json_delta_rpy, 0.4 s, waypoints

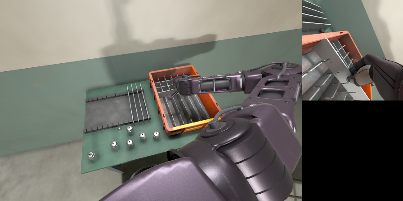R 397 -407 124, 0 -33 -94, 96 -27 10, 0, tips 13 34 105, 20 44 106, 5 45 106, -8 35 48, -18 34 43. Base. Head -33 56. Camera 110 -43 660, 47 -30 -83, -55 -84 0

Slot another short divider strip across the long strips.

{"arm": {"position": {"x": 0.9, "y": -0.1, "z": -27.5}, "rotation": {"roll": -0.3, "pitch": 0.2, "yaw": -2.3}, "thumb": {"thumb_x": 1.2, "thumb_y": 10.4, "thumb_z": -3.3}, "index": {"index_x": -1.5, "index_y": -5.7, "index_z": -2.1}, "middle": {"middle_x": -0.3, "middle_y": -5.7, "middle_z": -2.6}, "ring": {"ring_x": -0.1, "ring_y": -0.3, "ring_z": 0.5}, "little": {"little_x": 0.3, "little_y": 0.0, "little_z": 0.0}}, "base": {"forward": -0.1, "left": 0.0, "turn_left": 0.0}, "head": {"pan": 0.2, "tilt": 0.0}}
